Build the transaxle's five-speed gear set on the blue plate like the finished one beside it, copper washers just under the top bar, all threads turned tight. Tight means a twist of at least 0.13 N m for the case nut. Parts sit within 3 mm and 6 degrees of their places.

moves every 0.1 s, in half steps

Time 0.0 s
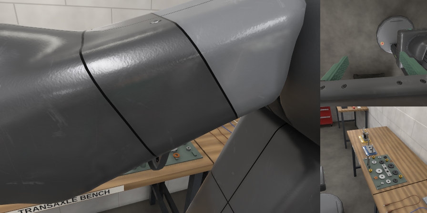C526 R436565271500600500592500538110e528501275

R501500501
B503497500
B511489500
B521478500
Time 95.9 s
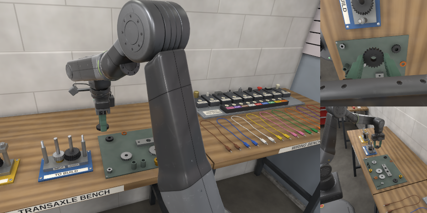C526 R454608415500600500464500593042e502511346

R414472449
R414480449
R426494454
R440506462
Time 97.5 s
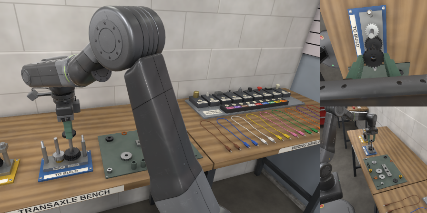C526 R431609402500600500464500593042e492514342

R503510500
hold
hold
hold
R503514497
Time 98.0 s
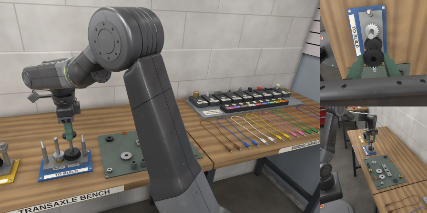C526 R431610402500600500464500593042e491514342

R503532497
R501544499
R503548500
R503546500
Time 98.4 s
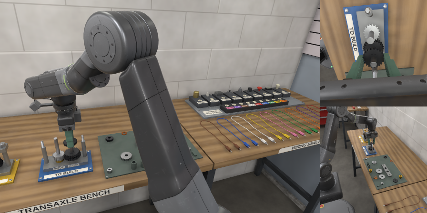C526 R431619402500600500464500593042e488516344

R503540500
R501528499
R503516497
R503506497
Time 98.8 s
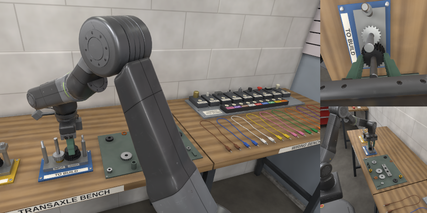C526 R431626402500600500465500593042e486518345

hold
R503498500
hold
R503498500500500500513
hold
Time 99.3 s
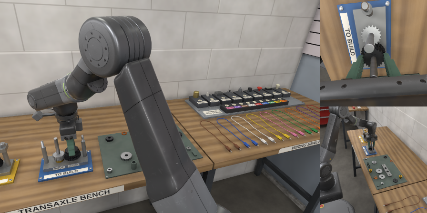C526 R431627402500600500464500593042e486518346

hold
hold
hold
hold
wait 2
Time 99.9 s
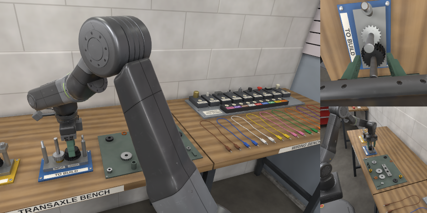C526 R431627402500600500464500593055e486518346

R501478499
R503456497
R504442498
R508446500
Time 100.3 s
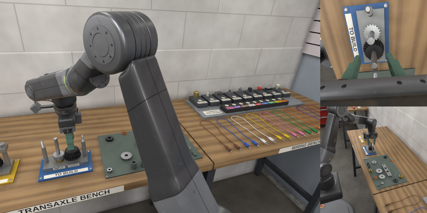C526 R431618402500600500464500593055e488516344

R523464505
R543484507
R570502512
R590512514
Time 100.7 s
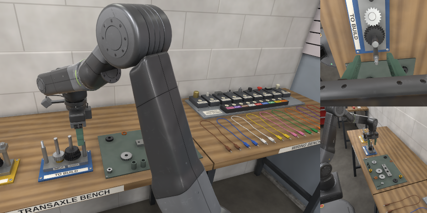C526 R442616404500600500465500593055e494513343

R598520517
R598522517
R598526517
R597530515
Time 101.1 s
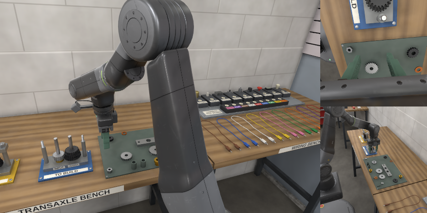C526 R463621408500600500464500593055e503510343

R593536517
R584540514
R561538510
R537532504
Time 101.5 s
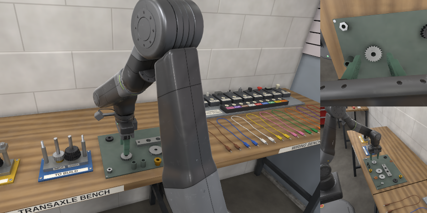C526 R478630411500600500464500593055e508510347

R517518502
hold
hold
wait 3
R500500497
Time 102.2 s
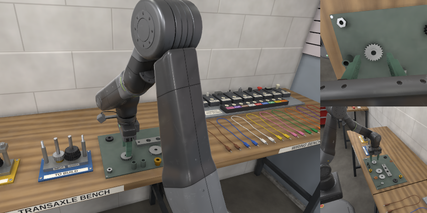C526 R479631411500600500464500593055e508510348

hold
hold
hold
R499516499
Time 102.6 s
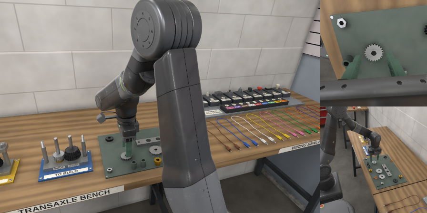C526 R479631411500600500464500593055e507510348

R499532499
R499534499
R501524499
R501514499
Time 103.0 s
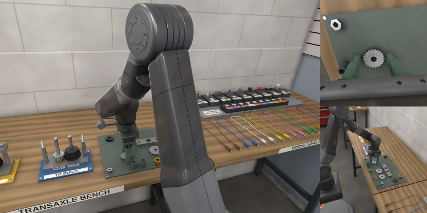C526 R479638411500600500464500593055e504512352

hold
R501498499
R501498499500500500460
R501498499500500500460
R501498499500500500460
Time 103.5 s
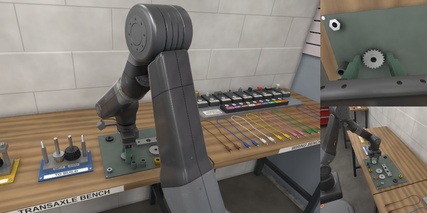C526 R479638411500600500464500593047e504513352

hold
R501498499500500500460
R501498499500500500490
R501498499500500500490
R501498499500500500490
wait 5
R499474499
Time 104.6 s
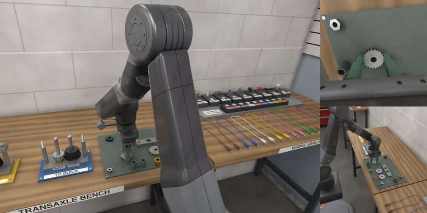C526 R479638411500600500464500593042e504513352

R494446497
R480422492
R460412488
R438414484
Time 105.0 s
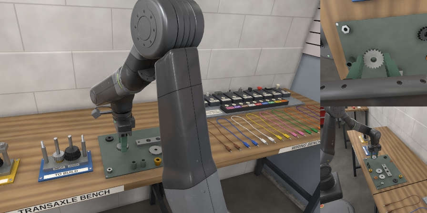C526 R474624410500600500465500593042e508509344

R423426481
R408440479
R403450476
R400458476
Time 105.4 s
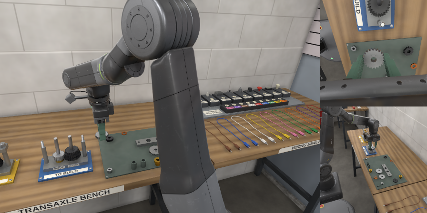C526 R455610405501600500465500593042e504509340

R397466476
R395476475
R395482475
R405492476500500503500
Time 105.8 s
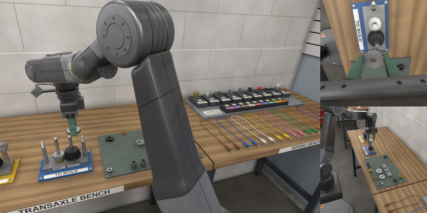C526 R432605400501600500464500593042e494512340

R418504480
R450516487
R478520494
R499512499
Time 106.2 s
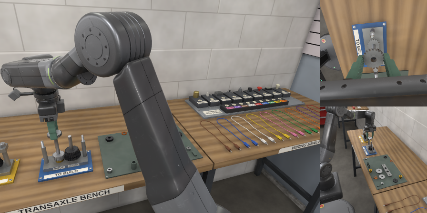C526 R420608397500600500464500593042e486516341

hold
hold
R501498499
R501500499
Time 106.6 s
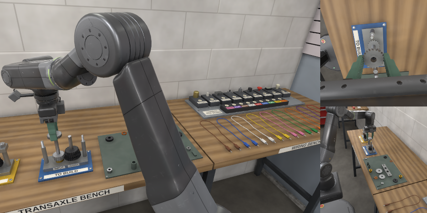C526 R420608397500600500464500593042e486517341

R504506498
R504512498
R503510500
hold
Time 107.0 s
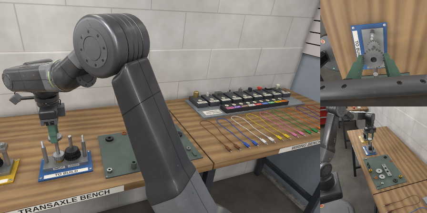C526 R420611397500600500464500593042e485517341

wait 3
R504496498
hold
R506496497
hold
hold
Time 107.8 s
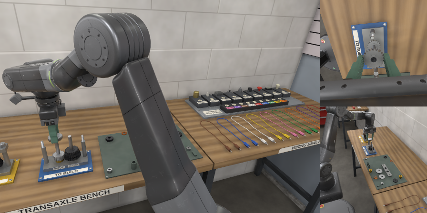C526 R420610397500600500464500593042e485517341

hold
R503514500
R503532500
R500544500
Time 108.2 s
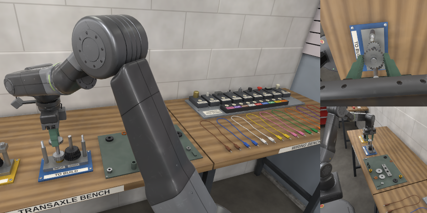C526 R420615397500600500464500593042e484518342

R501546499
R504546498
R504540498
R503528500
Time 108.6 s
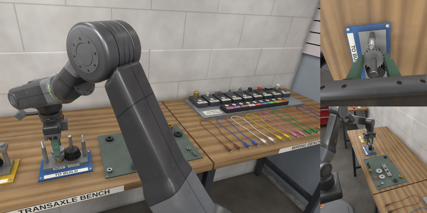C526 R420625397500600500464500593042e481520344

R501516499
R501506499
hold
hold
R504498498500500500513
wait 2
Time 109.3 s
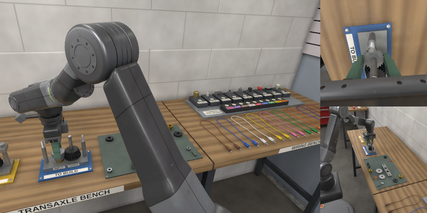C526 R420627397500600500464500593042e480521344

hold
hold
hold
hold
hold
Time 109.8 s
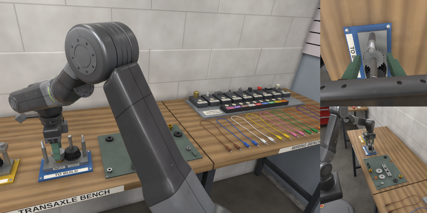C526 R420627397500600500464500593055e480521344

R503474500
R503450500
R507434501
R513434504
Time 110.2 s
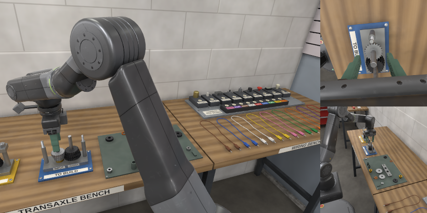C526 R421616398500600500464500593055e483519343

R532446516
R555462526
R580476537
R593484544
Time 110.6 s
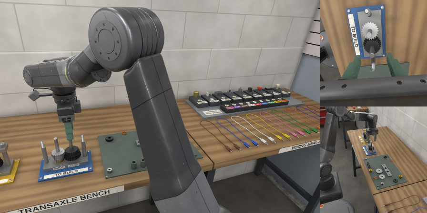C526 R433609404500600500464500593055e491514342

R598494546
R600498548501500499494
R600502548
R600504548
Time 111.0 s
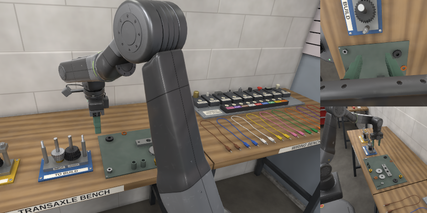C526 R454609415500600500464500593049e501511345

R600508548
R598510546
R597512548
R597512548
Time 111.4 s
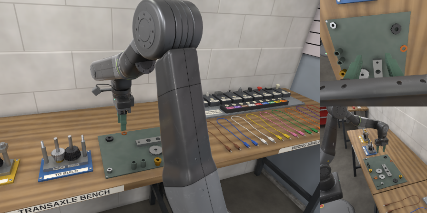C526 R475612425500600500464500593049e508510349

R598514546
R597516545
R596518547
R596518547
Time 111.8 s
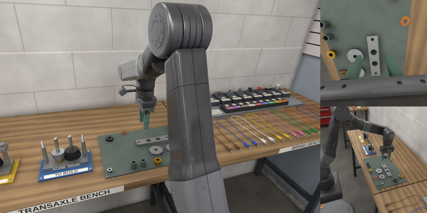C526 R496616436500600500464500593049e514512356

R596522547
R596524547
R594526545
R594528545
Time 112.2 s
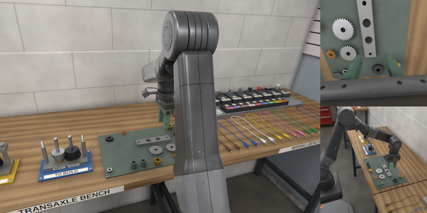C526 R517621446500600500464500593049e520515365

R591532542
R584536539
R561538528
R536532517
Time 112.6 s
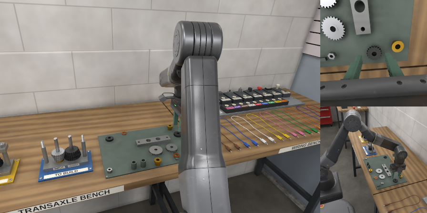C526 R532630454500600500464500593049e526521375

R516518506
hold
hold
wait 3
R497500497
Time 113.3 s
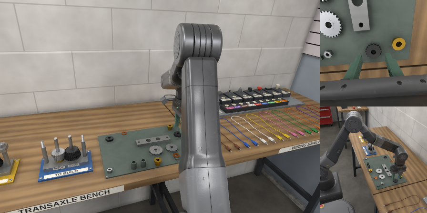C526 R534631455500600500464500593049e527522377

R496500496
R497498497
hold
hold
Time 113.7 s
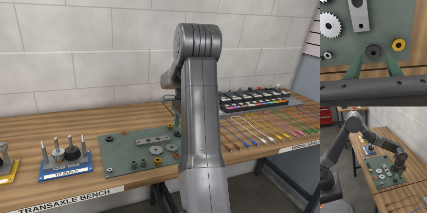C526 R533631455500600500464500593049e527522377

R497516497
R496532496
R497534497
R499526499
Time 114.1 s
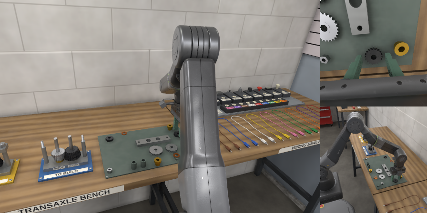C526 R533636454500600500464500593049e526524379

R500514497
hold
hold
R499498499499500501460
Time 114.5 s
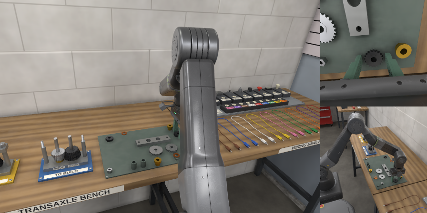C526 R533638454500600500464500593049e526524380

R499498499499500501460
R500498497500500500460
R500498497501500499460
R500498497500500500490
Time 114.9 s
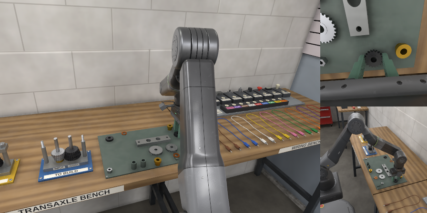C526 R532638454500600500464500593036e526524380

R500498497500500500490
R501498499500500500490
hold
hold
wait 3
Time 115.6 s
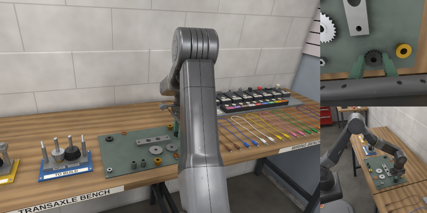C526 R533638454500600500464500593036e526524380

R497484497
R491470495
R474464484
R453466474
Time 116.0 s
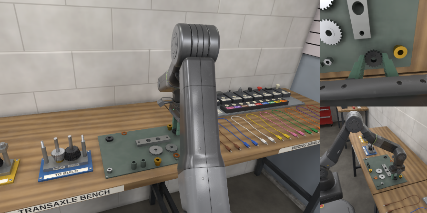C526 R529633452500600500464500593036e525522377

R432466462
R417464457
R410464453
R411466452
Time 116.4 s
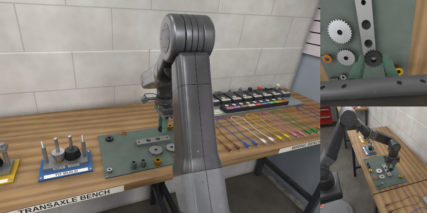C526 R511626443500600500464500593036e519517368

R411468452
R410468453
R409470452
R410470450
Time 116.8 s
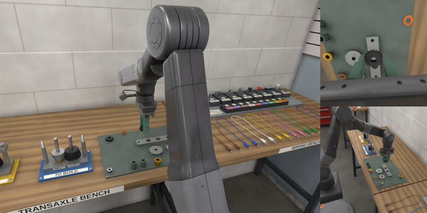C526 R492619433500600500464500593036e513513358

R411472452
R411472452
R410472453
R409472452
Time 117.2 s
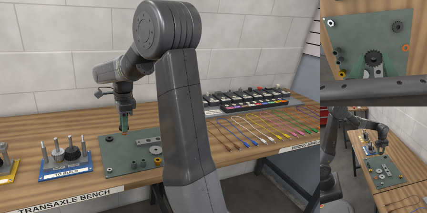C526 R472614423500600500464500593036e508511351

R410474450
R411474452
R411476452
R409476452
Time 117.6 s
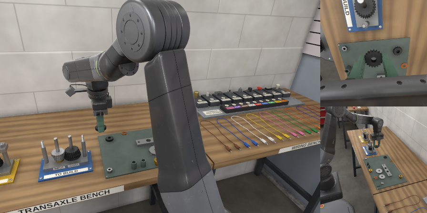C526 R452609413500600500464500593036e502511345

R410478450
R411482452
R422490458
R436496466
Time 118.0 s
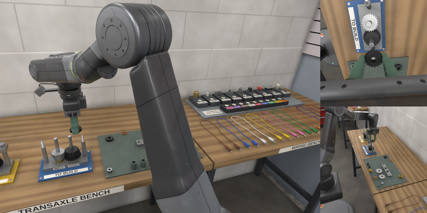C526 R435606404500600500464500593036e494513342

R462506479
R485514489
R498512496
hold
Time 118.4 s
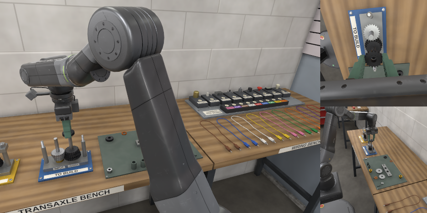C526 R430608402500600500464500593036e491514342

hold
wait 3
R506496500
hold
hold
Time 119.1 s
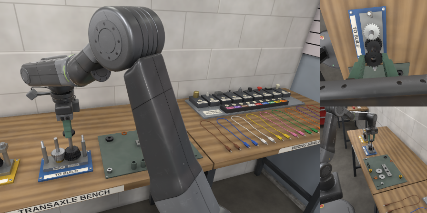C526 R430608402500600500464500593036e491514342

R504498498
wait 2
R503506500
R501514499
R501510499
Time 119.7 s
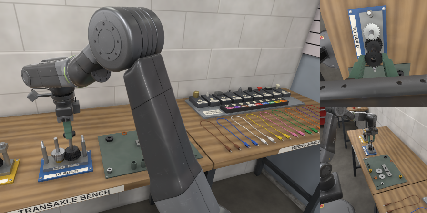C526 R430610402500600500464500593036e491514342

hold
R504498498
hold
R503502500
R501518499
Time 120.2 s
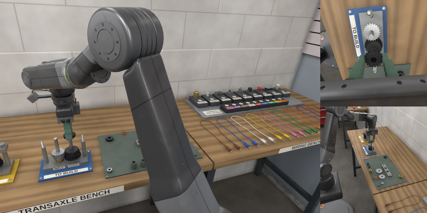C526 R430611402500600500464500593036e491514342

R503538497
R503550497
R503550500
R503538500
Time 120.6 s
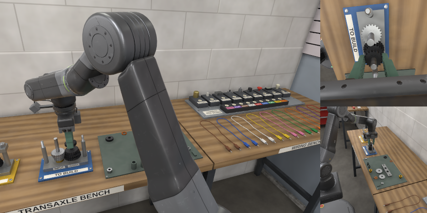C526 R430621402500600500464500593036e488517344

R503524500
hold
R503500497
hold
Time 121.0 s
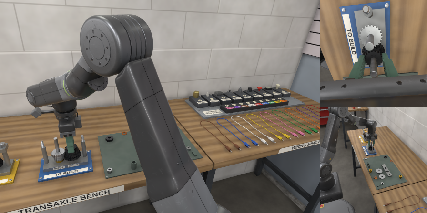C526 R430624402500600500464500593036e486518345

hold
R503498500500500500513
hold
hold
hold
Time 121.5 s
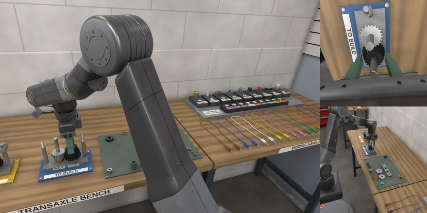C526 R430624402500600500464500593049e486518345

hold
hold
R501476499
R504454498
R510450501
